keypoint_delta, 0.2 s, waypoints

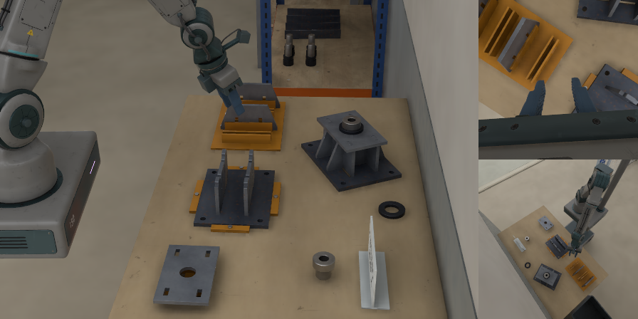R -41 796 1529, 31 93 20, 53 1 -85, 38. Base. Camera 935, -2 53 85, 100 4 0

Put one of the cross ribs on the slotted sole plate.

R502500539516500491497500482 B500500500
